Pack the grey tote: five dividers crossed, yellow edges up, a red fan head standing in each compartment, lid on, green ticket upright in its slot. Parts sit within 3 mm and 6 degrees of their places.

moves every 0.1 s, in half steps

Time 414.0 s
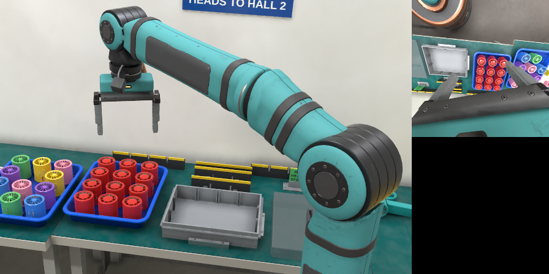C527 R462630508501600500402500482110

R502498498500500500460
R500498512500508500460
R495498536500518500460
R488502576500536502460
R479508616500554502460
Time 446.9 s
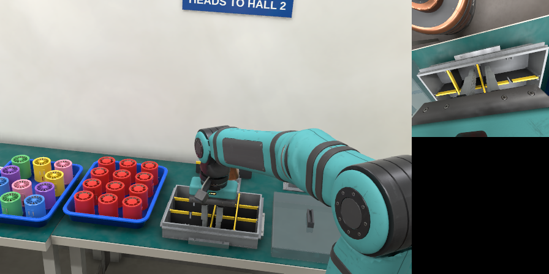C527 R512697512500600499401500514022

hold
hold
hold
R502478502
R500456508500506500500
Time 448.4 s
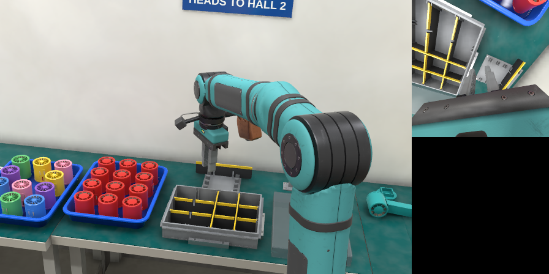C527 R509680560500600499458500591022

R491512638502578500500
R493520630500574500500
R496530598500560500500
R497534562500544500500
R499524526502524500500
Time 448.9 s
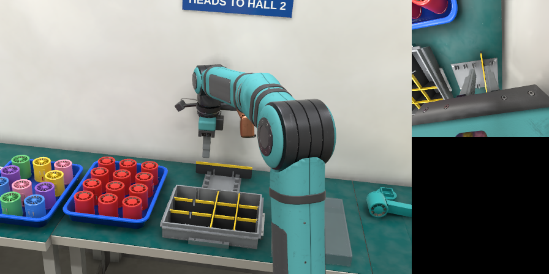C527 R508685586500600499509501600022

hold
hold
hold
R500498498500500500500
R500502498
R500520496
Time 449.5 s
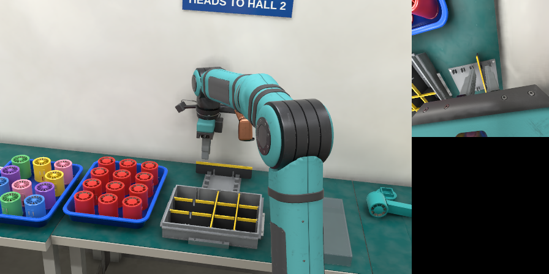C527 R508687587500600500514500599022

R500542494
R500552494
R500546496
R500526498
hold
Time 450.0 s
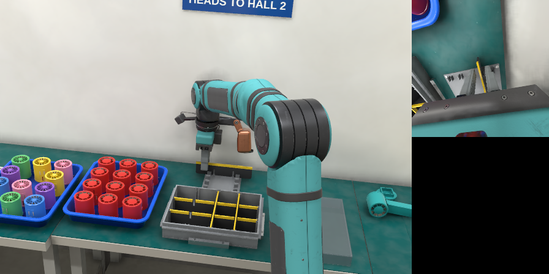C527 R507697587500600500514500599022

hold
hold
hold
R502498498500502500478
hold
hold
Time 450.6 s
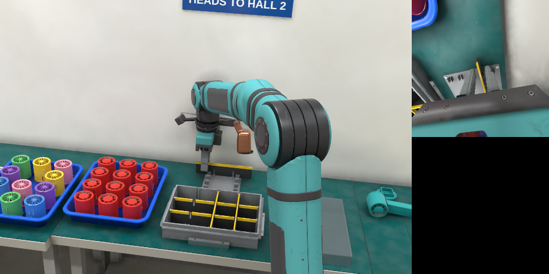C527 R508697587500600500514500599022

hold
hold
hold
hold
hold
R500476498
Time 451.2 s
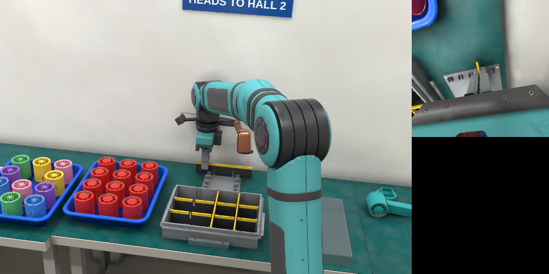C527 R508697587500600500514500599002

R500450496500498500500
R500412486500490500500
R497396468500478500500
R490416428500454500500
R486454388500432500500
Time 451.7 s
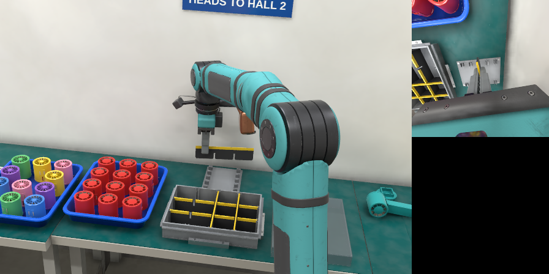C527 R506680579500600500495500600002

R481484360500418500500
R481494354500414500500
R481498354500412500500
R483500354500412500500
R483498354500414500500
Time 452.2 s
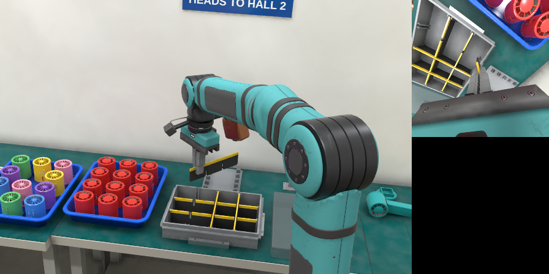C527 R502679546500600500433500575002

R481498352500414500500
R481504354500414500500
R483512362500418500500
R488522392498432500500
R492528428498450500500
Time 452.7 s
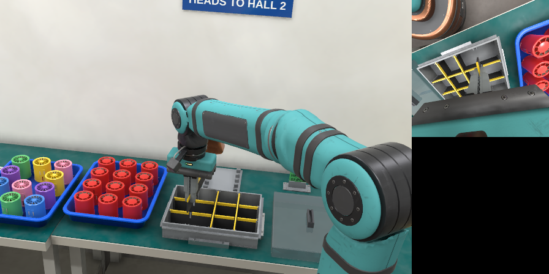C527 R498682517500600501402500522002

R495522466498474500500
R500510488500490500500
hold
R502496498
hold
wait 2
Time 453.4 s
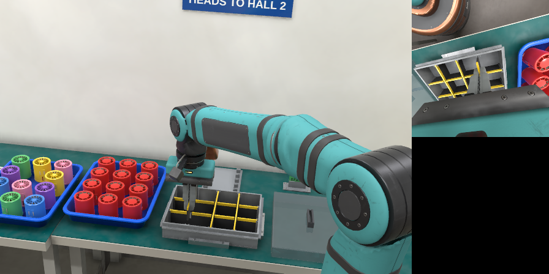C527 R497684514500600500401500514002

R500506498
R500518498
R500532498
R500542498
R500546498
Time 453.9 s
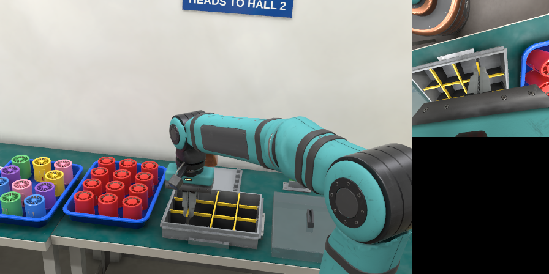C527 R497690514500600500401500514002

R502546498
R502536498
R502526498
hold
hold
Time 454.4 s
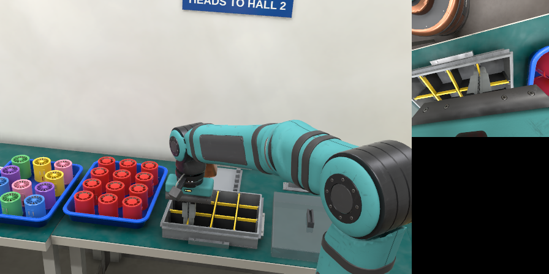C527 R497697514500600500401500514002

hold
R500500498500500500520
hold
hold
hold
hold
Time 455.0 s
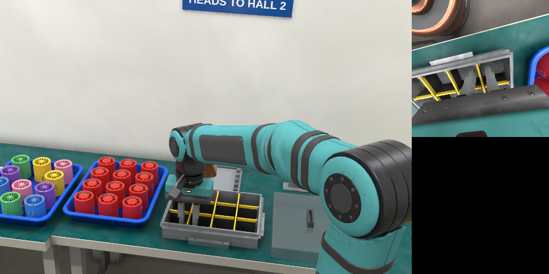C527 R497697514500600500401500514022

hold
hold
hold
hold
R502476498
R498450500500496502500
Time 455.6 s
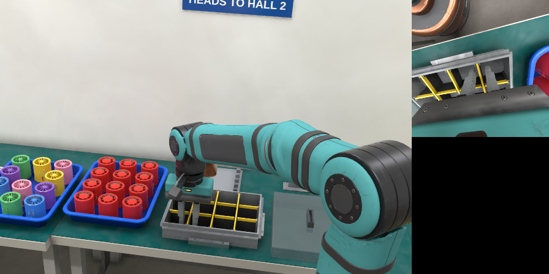C527 R497695514501600500401500514022

R478414506500482502500
R450398513500462500538
R411414526500442500500
R381446535500428500500
R361480541500420500500
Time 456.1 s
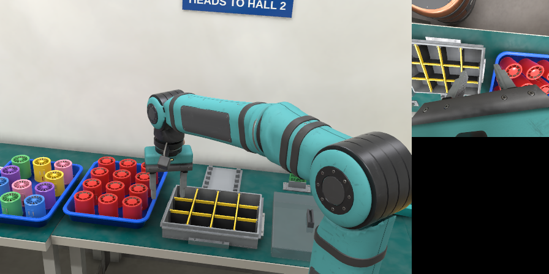C527 R481678519500600500403500477060

R361500541500420500500
R389516530500434500500
R424526520500454500500
R462520509500474502500
hold
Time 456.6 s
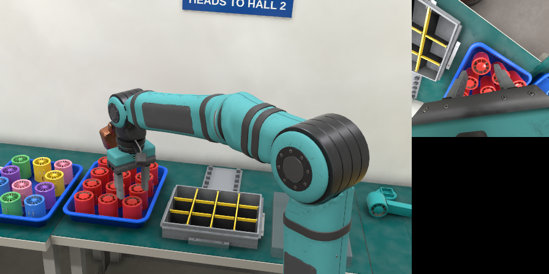C527 R461682525501600500420500440060

hold
hold
hold
R500520500
R500538498
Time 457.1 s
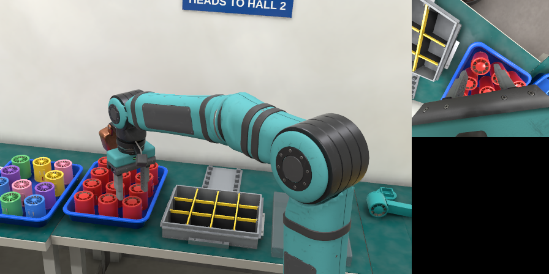C527 R461684525500600500420500440060

R500548498
R502540498
R502522500
hold
R502500498
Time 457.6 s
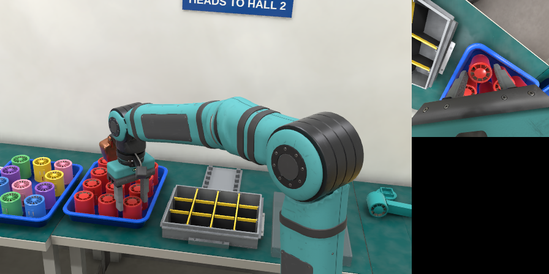C527 R461691525500600500420500440060

hold
hold
R502496498500500500484
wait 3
R502498500500500500494
hold
hold
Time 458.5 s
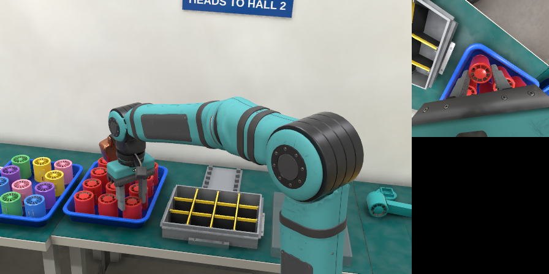C527 R461691525500600500420500440049

R502474498
R504448498
R514408496
R532386491
R572394482
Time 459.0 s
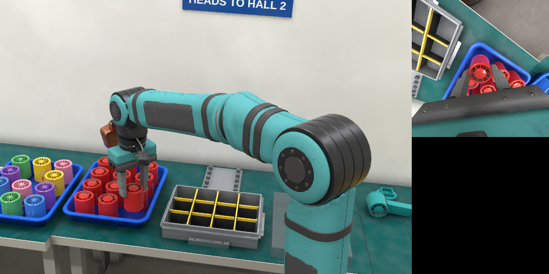C527 R463678525500600500420500440049

R609424476
R637460469
R647484469
R649496467
R651500467
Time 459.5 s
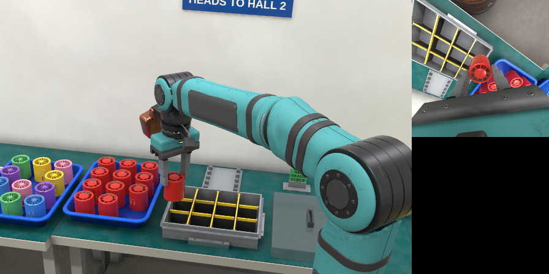C527 R488668519499600500420499440049

R651500467
R651504467
R649512467
R641522469
R607532476
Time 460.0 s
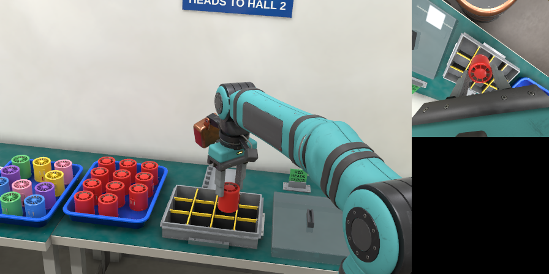C527 R524670511499600500420499440049

R570536484
R534528493
hold
hold
hold
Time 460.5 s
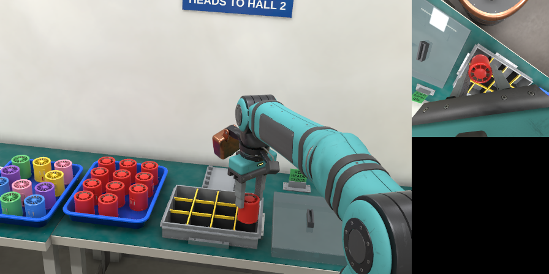C527 R533675509500600500420500440049

R500510496
R500522496
R500540498
R500552498
R500556500
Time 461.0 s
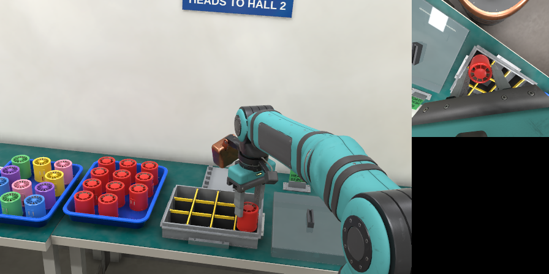C527 R533683509500600499420500440049

R498552498
R498540498
R500530498
R500516498
hold
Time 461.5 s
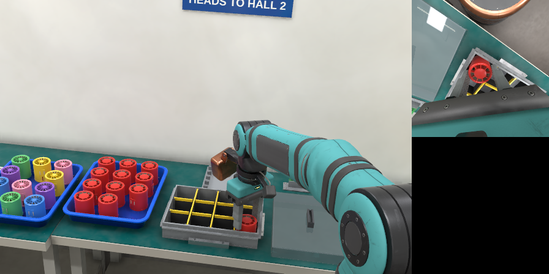C527 R533690509500600500420500440049

hold
hold
R500500498500500500511
hold
hold
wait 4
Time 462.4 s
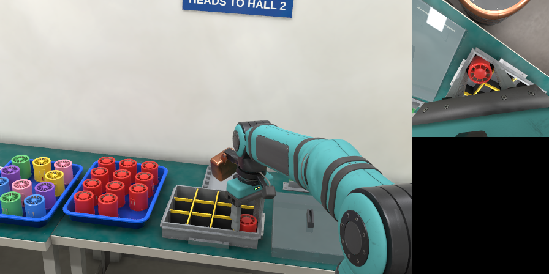C527 R533691509500600499420500440060

R498474500
R488450504
R452428521
R413426538
R377446555
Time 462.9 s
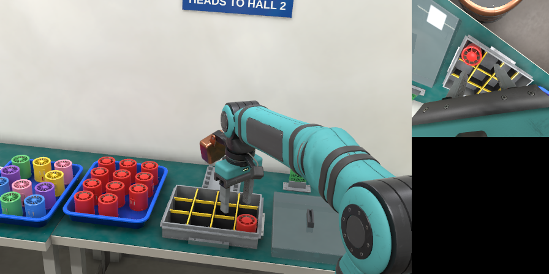C527 R523679514500600500420500440060

R359470561
R351490563
R349498565
R349500565
R349500565
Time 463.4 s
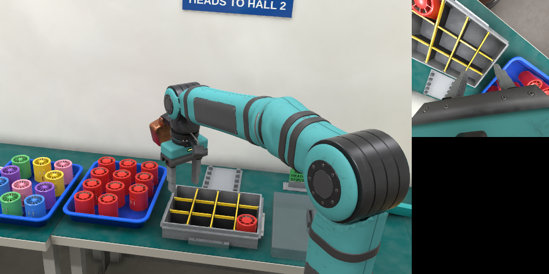C527 R490677529501600499420500440060

R349504565
R357510561
R389522548
R427528532
R466522515
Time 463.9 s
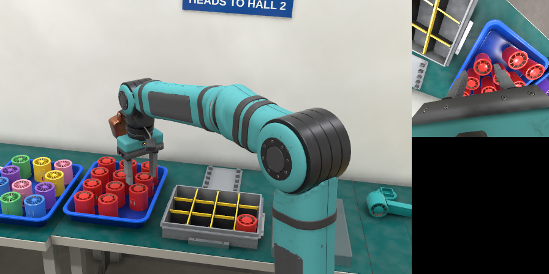C527 R464681540501600499420500440060

R488510504
R498500500502500502500
hold
hold
R500518500
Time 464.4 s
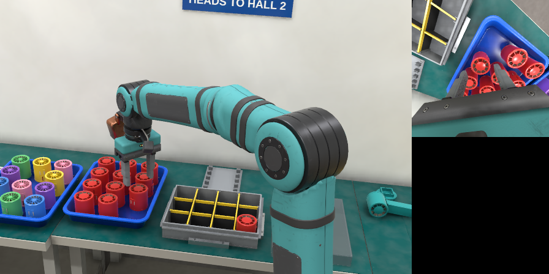C527 R463682541500600500420500440060

R498538500
R498548498
R500540498
R502522498
hold
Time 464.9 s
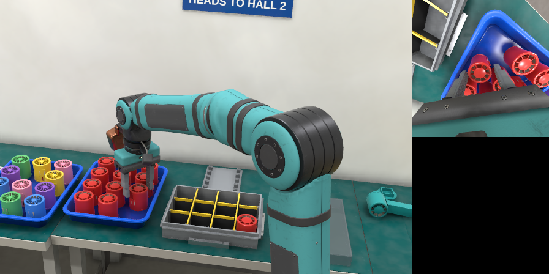C527 R462691541500600500420500440060

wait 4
R504496498
hold
hold
hold
R502498498500500500484
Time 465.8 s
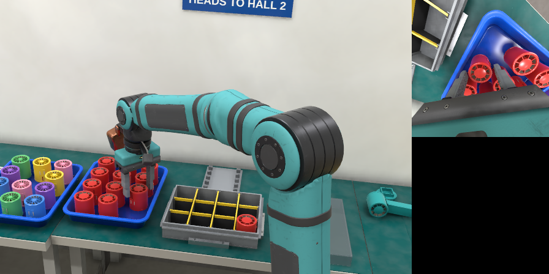C527 R463691541500600500420500440060

hold
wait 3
R502496500500500500494
hold
hold
R502476498
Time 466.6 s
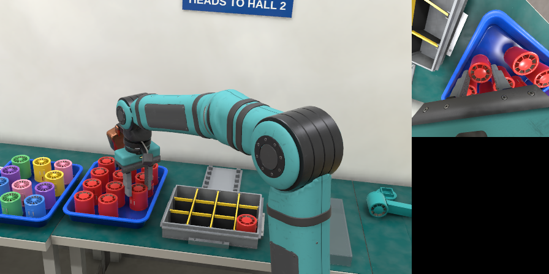C527 R463691541500600500420500440049

R504450498
R512410496
R528390491
R568410483
R609450474
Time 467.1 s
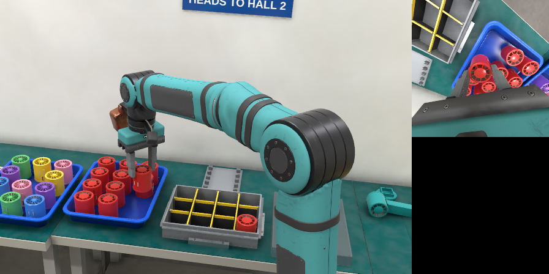C527 R467674540500600500420500440049

R639484467
R647494465
R647498465
R649498465
R649498465
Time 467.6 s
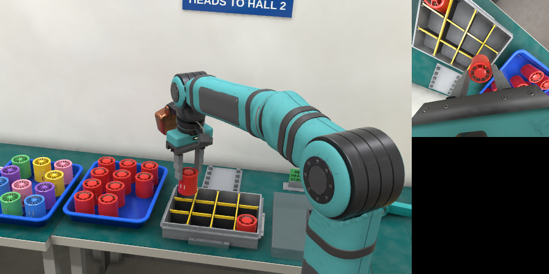C527 R499672532499600500420499440049

R649498463
R647500465
R639504465
R611512474
R578518480
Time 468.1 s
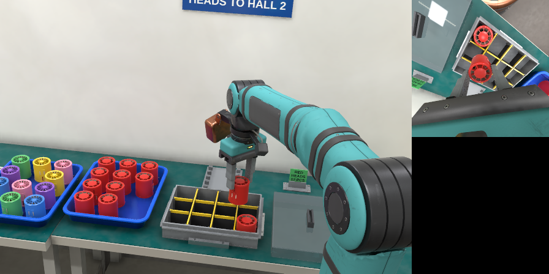C527 R530672525499600500420499440049

R540516491
R516508496
hold
R500498498
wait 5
R498498498
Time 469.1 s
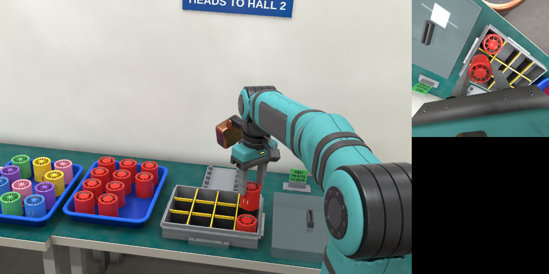C527 R535675523500600500420500440049

hold
hold
hold
R500508500
R498522500
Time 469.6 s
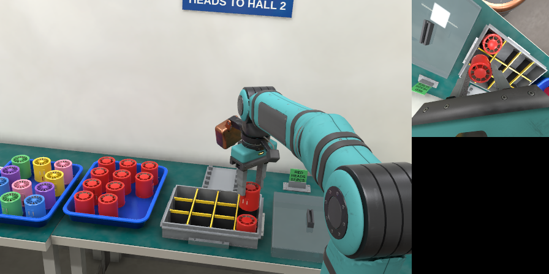C527 R535676524500600500420500440049

R498540500
R500552498
R502556498
R502552498
R500542498
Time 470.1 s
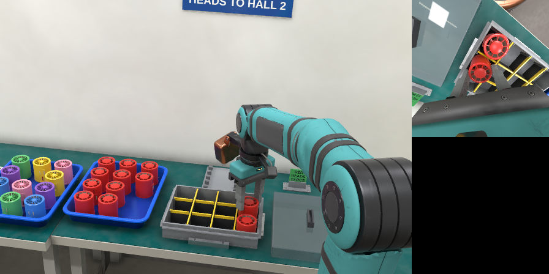C527 R535687524500600500420500440049

R500528498
R500514498
hold
hold
R500500500500500500511
hold
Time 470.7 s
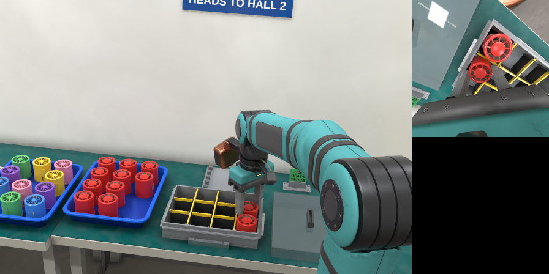C527 R535690524500600500420500440052

hold
hold
hold
hold
R494476500
R484452506
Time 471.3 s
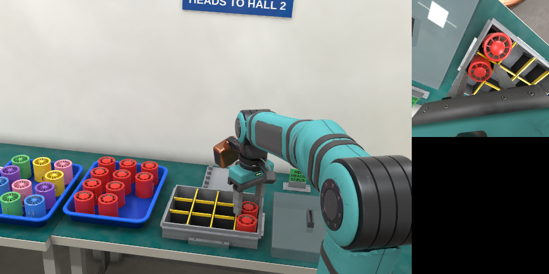C527 R534689524500600500420500440060

R448432523
R411430540
R375448557
R359468563
R353488567
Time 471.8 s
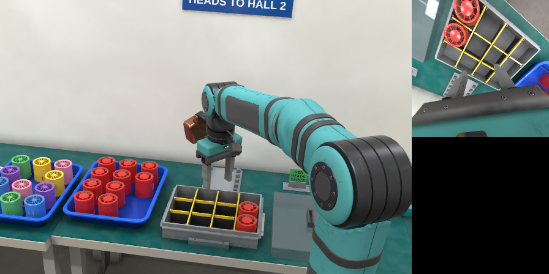C527 R515677533500600500420500440060

R351496567
R351498565
R351500565
R353504565
R361510565
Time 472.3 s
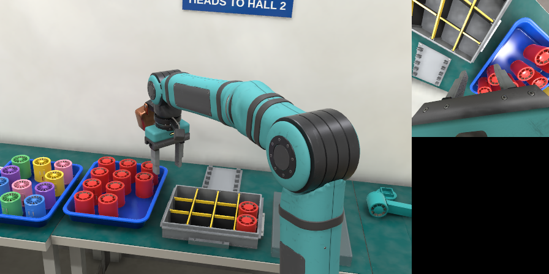C527 R478677550501600500420501440060

R391522550
R427528534
R466522515
R488510504
hold
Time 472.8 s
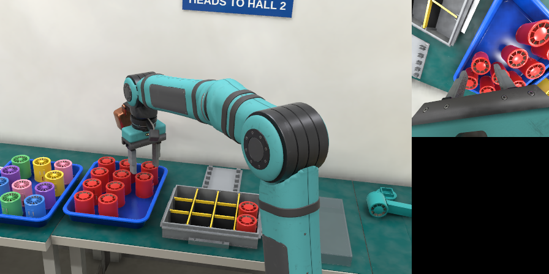C527 R465682556500600500420500440060

hold
R500518498
R498538498
R498548498
R500540498
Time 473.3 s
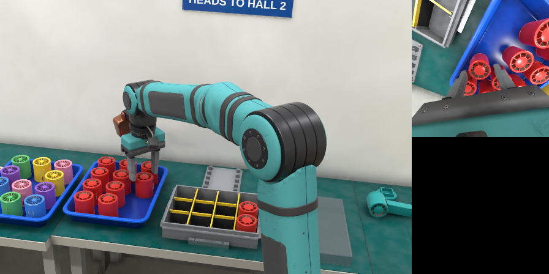C527 R465689556500600500420500440060

R502522498
hold
R502498500
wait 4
R504496498
hold
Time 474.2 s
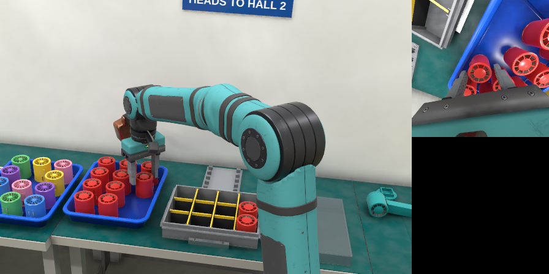C527 R465691556500600500420500440060

hold
hold
R502498500500500500484
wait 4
R502498498500500500494
hold
hold
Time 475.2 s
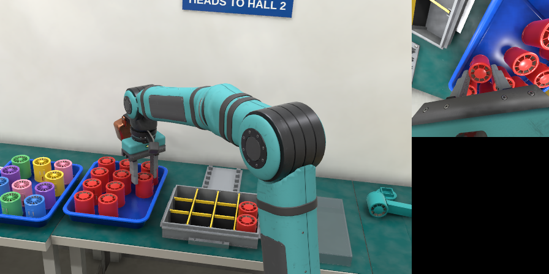C527 R465691556500600500420500440049

R502476498
R504448498
R514408496
R532384491
R570394480
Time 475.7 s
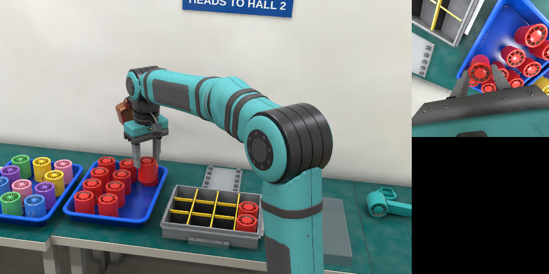C527 R468675556500600500420500440049

R609422472
R637462465
R647482463
R649496461
R651498461
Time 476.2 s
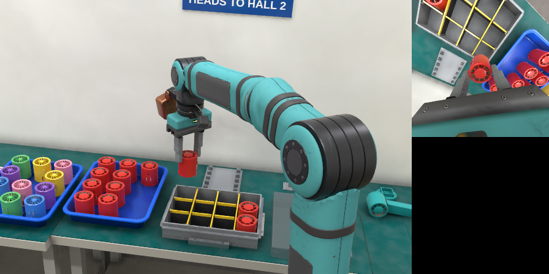C527 R498668548499600500420499440049

R651500461
R649504461
R647512463
R639522465
R609532472
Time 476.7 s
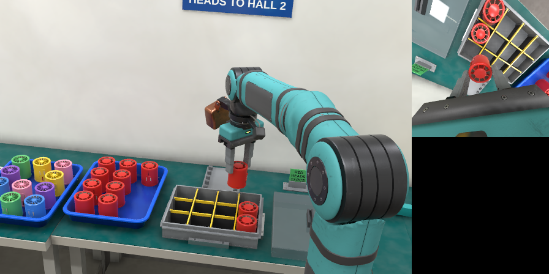C527 R531670540499600500420499440049

R572536480
R534528491
hold
hold
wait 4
R498498498
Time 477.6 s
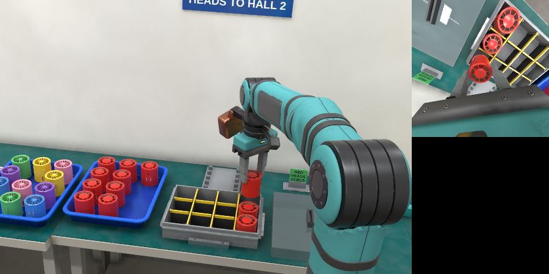C527 R537675538500600500420500440049

hold
hold
hold
R500508498
R500520496
R500540496
